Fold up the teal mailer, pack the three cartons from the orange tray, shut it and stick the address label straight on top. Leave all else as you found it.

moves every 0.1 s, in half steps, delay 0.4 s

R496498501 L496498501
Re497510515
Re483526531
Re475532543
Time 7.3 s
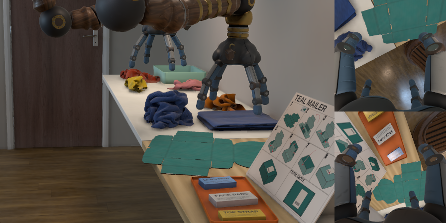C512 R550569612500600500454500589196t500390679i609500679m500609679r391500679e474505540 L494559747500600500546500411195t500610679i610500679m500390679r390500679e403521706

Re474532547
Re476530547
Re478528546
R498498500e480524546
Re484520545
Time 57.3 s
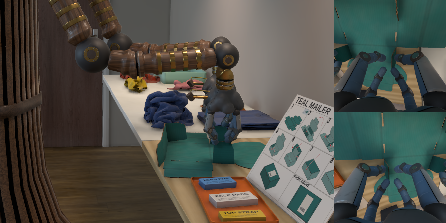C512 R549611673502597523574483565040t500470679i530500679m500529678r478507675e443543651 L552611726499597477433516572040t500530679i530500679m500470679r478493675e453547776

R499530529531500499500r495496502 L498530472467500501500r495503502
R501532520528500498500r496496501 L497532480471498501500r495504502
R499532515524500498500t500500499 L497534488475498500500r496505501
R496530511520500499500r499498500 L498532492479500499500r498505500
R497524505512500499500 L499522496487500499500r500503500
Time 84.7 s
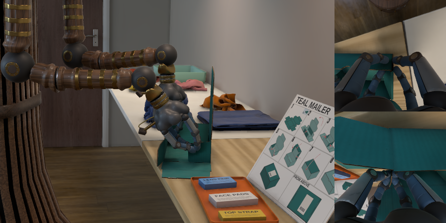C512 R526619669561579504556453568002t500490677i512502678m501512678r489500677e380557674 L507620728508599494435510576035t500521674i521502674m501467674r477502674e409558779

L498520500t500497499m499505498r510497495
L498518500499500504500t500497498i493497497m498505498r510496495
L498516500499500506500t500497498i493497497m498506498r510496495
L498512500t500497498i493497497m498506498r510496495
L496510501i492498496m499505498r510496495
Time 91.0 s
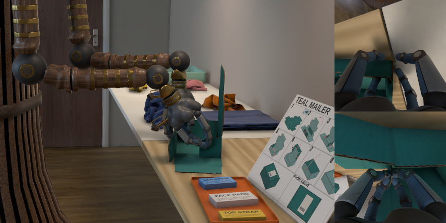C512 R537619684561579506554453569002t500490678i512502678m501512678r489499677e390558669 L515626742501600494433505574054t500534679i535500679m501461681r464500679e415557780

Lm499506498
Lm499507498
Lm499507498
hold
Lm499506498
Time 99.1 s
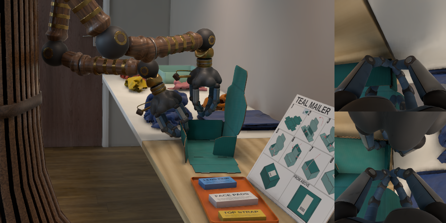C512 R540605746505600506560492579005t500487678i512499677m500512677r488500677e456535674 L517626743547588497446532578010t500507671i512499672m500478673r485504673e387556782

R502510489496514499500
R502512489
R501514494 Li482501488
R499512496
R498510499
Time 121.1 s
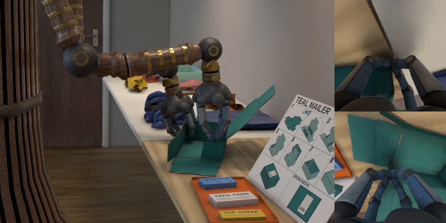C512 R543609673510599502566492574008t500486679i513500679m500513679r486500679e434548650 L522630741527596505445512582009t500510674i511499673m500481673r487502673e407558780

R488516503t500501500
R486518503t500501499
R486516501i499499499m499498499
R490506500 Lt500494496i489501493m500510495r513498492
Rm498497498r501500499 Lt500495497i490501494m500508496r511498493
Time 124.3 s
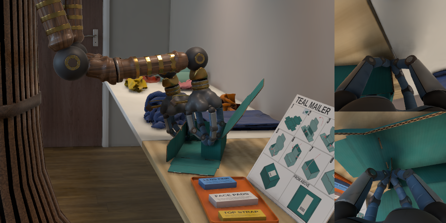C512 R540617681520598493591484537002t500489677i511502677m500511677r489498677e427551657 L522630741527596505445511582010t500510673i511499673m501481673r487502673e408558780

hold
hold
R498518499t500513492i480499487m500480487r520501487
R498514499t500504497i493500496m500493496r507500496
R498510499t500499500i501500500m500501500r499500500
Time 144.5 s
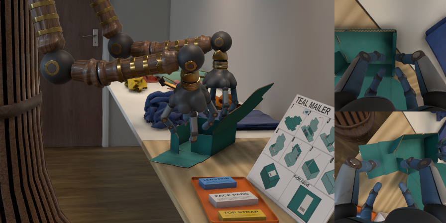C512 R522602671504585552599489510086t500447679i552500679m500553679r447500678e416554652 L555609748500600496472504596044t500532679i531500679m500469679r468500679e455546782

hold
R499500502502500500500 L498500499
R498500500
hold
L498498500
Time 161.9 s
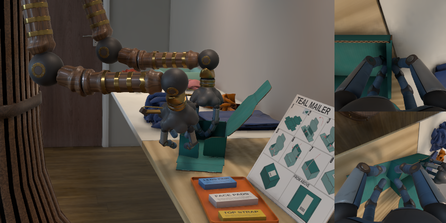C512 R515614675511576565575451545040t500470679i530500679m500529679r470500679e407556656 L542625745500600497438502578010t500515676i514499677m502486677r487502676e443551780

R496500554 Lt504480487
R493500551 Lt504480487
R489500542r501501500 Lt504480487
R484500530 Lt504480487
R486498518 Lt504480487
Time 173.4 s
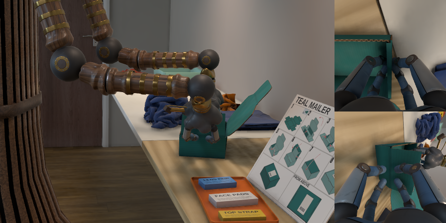C512 R534609679509563577576445536039t500470679i530500678m500529679r470500679e426550646 L542625745500600497438502578010t500516677i514499677m502486677r486502676e443551780

R499526513494500499500i502501502 Lt504480487
R497532507492500500500i502501502m500503502 Lt504480487
R497532505m498502501 Lt504480487
R499526504494500501500 Lt504480487
R497518505494500501500i498497500m496500500 Lt504480487
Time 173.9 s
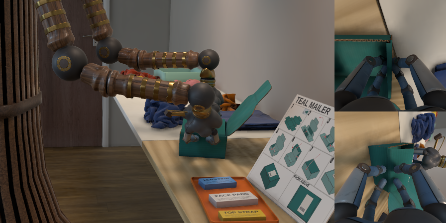C512 R535611685509559580575443533038t500470679i529499678m500528678r470500679e427550647 L542625745500600497438502578010t500516677i514499677m502486677r486502676e443551780

R497512505i497496499m495499500 Lt504480487
R497508505496500501500m494498500 Lt504480487
Ri496495499 Lt504480487
Ri495495498m493497499 Lt504480487
Ri495494498 Lt504480487
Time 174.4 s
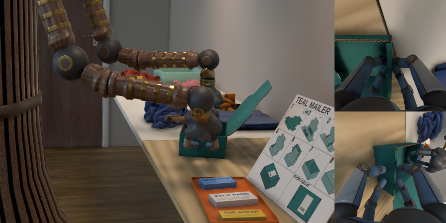C512 R535616685510562578575444535043t500470679i533503680m503532680r471500678e428550648 L542625745500600497438502578010t500516677i514499677m502486677r486502676e443551780

R497506505496498501500m493496499r499501501 Lt504480487
R498498509484498504500i494494498m493496499 Lt504480487
R499488513470500505500i494493497m492496498 Lt504480487
R499488513464500504500m493496499e495504505 Lt504480487
R499492513462498505500m495497499r501503500 Lt504480487
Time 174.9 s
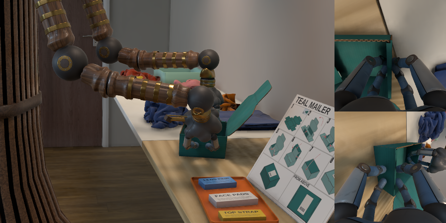C512 R535617685510563577575445536042t500470679i532502680m502532680r470499678e427550648 L542625745500600497438502578010t500516677i514499677m502486677r486502676e443551780

R498496511462498505500m497498499r502503499 Lt504480487
R500500510464500504500i499498500r503503499 Lt504480487
R500504510464500504500i500499501m500499500 Lt504480487
R500508508462500503500r503502499 Lt504480487
R500514508462500503500i501500501m501500500r503502499 Lt504480487
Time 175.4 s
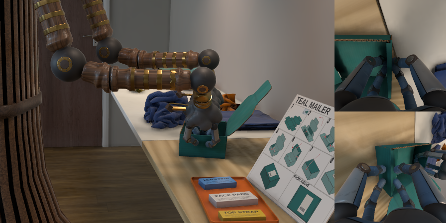C512 R535615687507581559577458548039t500470679i527498677m497529679r468499680e426551650 L542625746500600497438502578010t500516677i514499677m502486677r486502676e443551780

R498520509462500505500t500501499i500501500 Lt504480487
R498526509462500505500m501500499r502501499 Lt504480487
R499530506466500502500 Lt504480487
R499520502478500501500i500499500m500499500 Lt504480487
Ri500499500 Lt504480487
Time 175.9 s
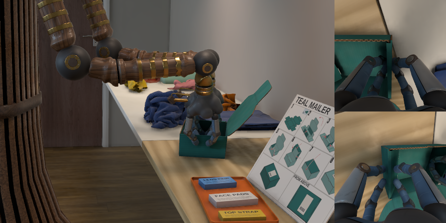C512 R535617688503596528578480559040t500470679i528498679m498529679r470501679e429550653 L542625746500600497438502578010t500516677i514499677m502486677r486502676e443551780

R500502498 Lt504480487
Lt504480487
Ri501500500m500500501 Lt504480487
Rt500503499i495500498m500495498r505500498 Lt504480487
R499504496t500511495i482500492m500483492r517500492 Lt504480487
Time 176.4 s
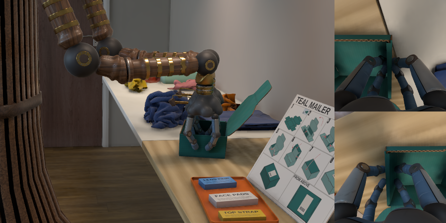C512 R535622689500600505578497562039t500470678i529500679m500529678r471500679e434548655 L542625746500600497438502578010t500516677i514499677m502486677r486502676e443551780

R499508494t500519490i471500484m500472484r528500485 Lt504480487
R497510495t500520489i470499482m499470482r529501483 Lt504480487
R497512495i474495484m495474484r526503484 Lt504480487
R499514494i477492486m491478486r523505486 Lt504480487
R499516494i480490488m491481488r521506487 Lt504480487
R498516499i484492490m492484491 Lt504480487
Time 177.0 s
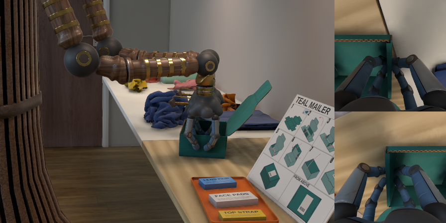C512 R535623688501600505578496562028t500475676i523504676m504522676r478497676e434548655 L542625745500600497438502578010t500516677i514499677m502486677r486502676e443551780

R498512500i488494493m495489494r516506490 Lt504480487
R498512500r516507490 Lt504480487
Ri488493493m494489494 Lt504480487
Lt504480487
Lt504480487
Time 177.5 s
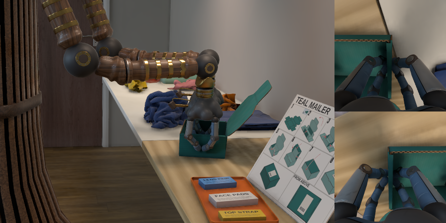C512 R535624687501600505578497562012t500482673i514501671m502513670r485497672e434548655 L542625745500600497438502578010t500516677i514499677m502486677r486502676e443551780

Ri488492493m493489494r516508491 Lt504480487
Lt504480487
Lt504480487
Ri488491493m492489494r516509490 Lt504480487
Rt500508495i491493495m496492496r512507493 Lt504480487
Rt500503499i497498499m498497499r504502498 Lt504480487
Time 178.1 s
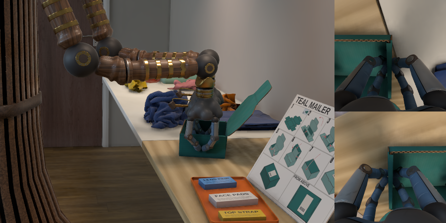C512 R535624687501600504579497562012t500482673i514501671m502513671r485497672e434548655 L542625745500600497438502578010t500516677i514499677m502486677r486502676e443551780

Rt500499500i501500500m500501500r499500500 Lt504480487
Rt500499500i501500500 Lt504480487
Rt500498500i502500500m499502500r498501501 Lt504480487
Rt500498500i502499500m499502500r497501500 Lt504480487
Rt500496500i504499500m499504500r495501500 Lt504480486
Rt500496500m499505500r495501500 Lt504480487r521483486
Rt500496500 Lt504480487
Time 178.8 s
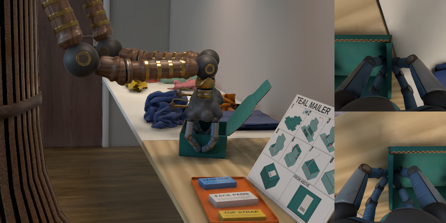C512 R535625687501600504578497562015t500480673i516502672m503515671r484496672e434548655 L542625745500600497438502578010t500516677i514499677m502486677r487502676e443551780

Rt500498501i504500501m500504501r497501501 Lt504480487
Rt500496503i508500504m499508504r493501504 Lt504480487
Rt500494504i511500505m499510506r491502505 Lt504480487
R498494500t500493504i510499505m499510506r491502505 Lt504480487
R498464500496500501500i507499503m499507503r494502503 Lt504480487
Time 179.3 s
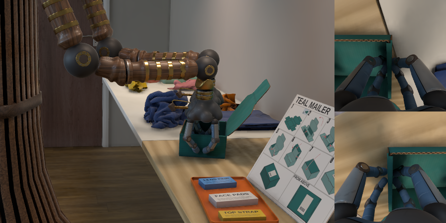C512 R535626688500600505578497562025t500475673i520501672m501519671r478497672e434548655 L542625745500600497438502578010t500515676i515499677m502486677r487502676e443552780

R498438500492500502500t500497501i504499502m499505502r496501502 Lt504480487
R500454502i503500501 Lt504480487
Rm500502501 Lt504480487
Rr499500500 Lt504480487
Lt504480487
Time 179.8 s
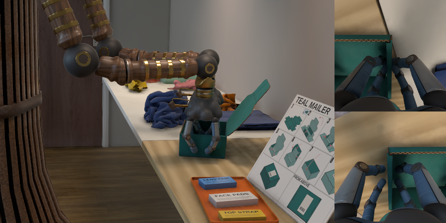C512 R534623688500600504579498562044t500467678i532500678m500531678r468499678e434548655 L542625745500600497438502578010t500515676i515499677m502486677r487502676e442552780

R498492500 Lt504480487
R499460502494500499500 Lt504480487
R500434508488500501500 Lt504480487
R502454526486500501500 Lt504480487
R503490538488500501500 Lt504480487
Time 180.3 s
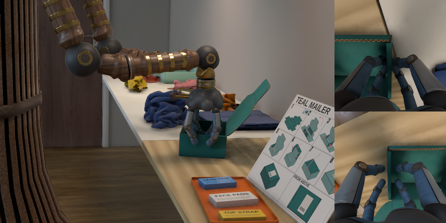C512 R535617688500600501579499562048t500466678i534500679m500534679r466500679e435548655 L542625745500600497438502578010t500515676i515499677m502486677r487502676e442551780

R501512529492500502500 Lt504480487
R502518508 Lt504480487
R500522498 Lt504480487
R498524499t500499501 Lt504480487
R498530499 Lt504480487
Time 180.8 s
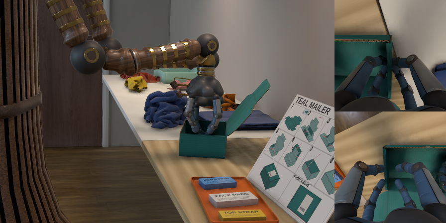C512 R535608692499600492578505562049t500466678i534500679m500534679r466500679e440546657 L542625745500600497438502578010t500515676i515499677m502486677r487502676e443551780

R498534499t500498502r498500502 Lt504480487
Rt500499501i497500499m500497499r501500501 Lt504480487
Rt500503499i492500497m500492497r505500499 Lt504480487
Rt500505498i489500495m500489495r509500497 Lt504480487
Rt500505499i491500496m500491496 Lt504480487
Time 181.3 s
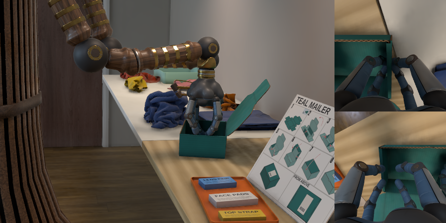C512 R536610694498599489579508561048t500467677i534500679m500534679r467500677e442545658 L542625746500600497438503578010t500515676i514499677m502486677r486502676e443551780

R496530499t500504500i494500497m500494497r506500498 Lt504480487
R498524499t500504500i495500498m500495498r505500498 Lt504480487
R498502500508498492500t500502501i497500499m500497499r503500499 Lt504480487
R500474500512500489500i500500501m500499500r500500501 Lt504480487
R507450488518502488500t500491505i514500506m500514506r487500506 Lt500483490i475501483m498526482r524498484
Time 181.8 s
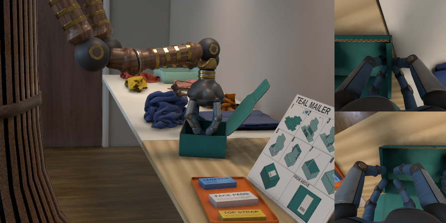C512 R535611693497599488579509561035t500471674i525500674m500525675r474500674e443544659 L542625746500600497438503578010t500515676i514499677m502486677r486502676e443551780

R519436475524504488500t500492505
R523446468526504490500t500494503
R515472478
R504492493504502499500
Li475504484r522496485
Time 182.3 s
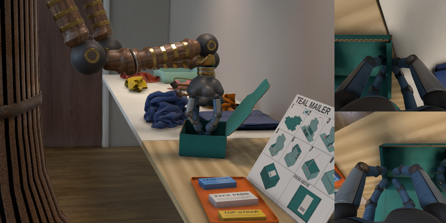C512 R537606693502600496579501561032t500472676i524500675m500523675r475500675e438547657 L542625746500600497438502578010t500515676i515498677m502486677r487503676e443552780

hold
R498498500 L498498500
hold
Li475504483m496526483r522495485
hold
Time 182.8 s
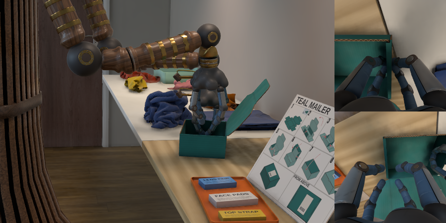C512 R540598689507599507580490559049t500466679i534500679m500534679r465500679e437547654 L542625746500600497438502578009t500515677i514498676m503486677r488504675e443551780

hold
R489508507496498501500 L496506499i475505483r522494485
R486514509494498501500 L496510499500500498500
R504492491505502497500 L496512499
R527464465523506493500
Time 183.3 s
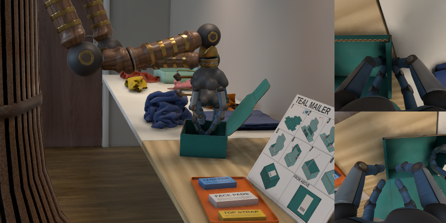C512 R540598689507600507580490559049t500466679i535500679m500534679r465500679e437547654 L542625745499600497438502578009t500515677i514497677m503486677r488503676e443551780

R537452454531508491500
R539452454533508490500 Li475506483m495526482r522493485
R546454458533510490500
R555454463531512493500
R565460470530514495500
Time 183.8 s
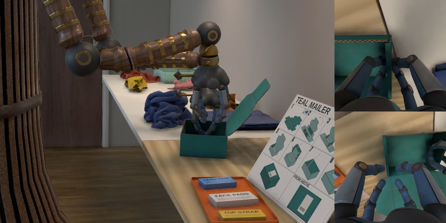C512 R543595685510598515581483556049t500466679i535500679m500534679r465500679e436547653 L542625745500600496438503578009t500515677i514497676m503486677r488503676e442552780

R575464478530516497500
R585472484529518501500 Li475507483r522492485
R584486491528518504500
R556522503524512507500
R521556511520506508500
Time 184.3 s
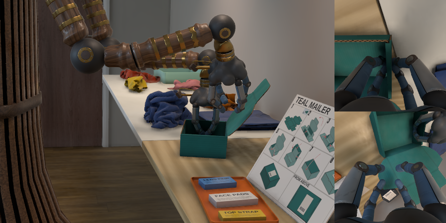C512 R559582676520589542585463538049t500466679i535500679m500534679r465500679e441544647 L542625745500600497438503578009t500515677i514498676m503486677r488503676e442552780

R482564519515504505500
R454554521511500502500 Lt501483489i475508483m494526483
R448520514504490499500
R454484505499480496500
R459474499496474493500
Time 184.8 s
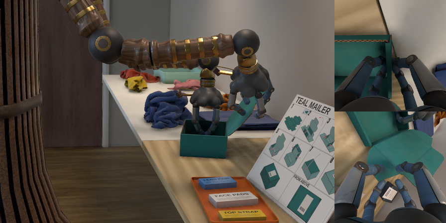C512 R574587676521578559590461519049t500466679i535500679m500534679r465500679e455535643 L542625745500600497438503578009t500515677i514498676m503486677r488503675e442552780

R460478497496472493500 Lt501483489i475509482r522491485
R458482497499472494500
R457486500499474494500m501499499
R455490500499474494500
R457492502501474494500
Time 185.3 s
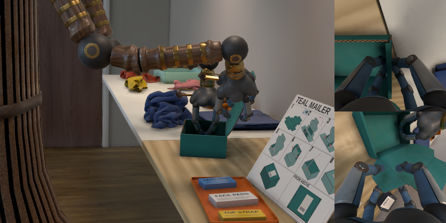C512 R561588678514576563585458532050t500466679i535500679m499535679r465500679e447540644 L542625745500600497438503578009t500515676i514498676m503486677r488503676e442552780

R474496502501484496500m502499499 Lt501483489i475510483m493526482r521490486
R494498501
R518500500501506504500
R537502500501514506500m502499500
R527500500
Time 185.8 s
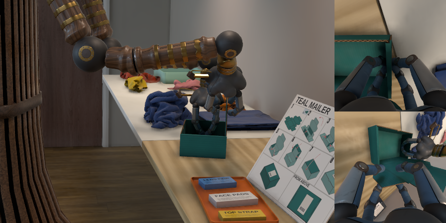C512 R549585678504576564572453551050t500466679i535500679m499535679r465500679e443542643 L542625745500600497438503578009t500515676i514498676m503486677r488503676e442552780

R506500501m500499500
R500498500m499500500
hold
Lt501482489i475511483r521489486
hold
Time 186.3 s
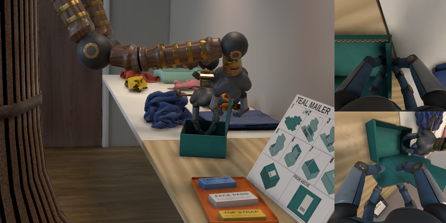C512 R554585678506576565576455547049t500466679i535500679m501534678r465500679e447540643 L542625745500600497438503578009t500515676i514498676m503486677r488503676e442552780

hold
R500500502
hold
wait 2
R482496502500494498500 Lt501482489i475512483m492526483r521488486
R468496503499486496500
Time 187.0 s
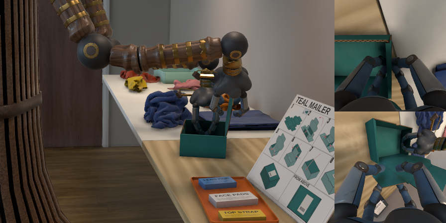C512 R555585678506576565576454547050t500466679i535500679m500534679r465500679e447540643 L542625745500600497438503578009t500515676i514498676m503486677r488503676e442552780

R464498502499488496500
R470500503
R482500502500498500500m501500500
R496500501
R525498500500504502500 Lt501482489i475513483m492526482r521487486
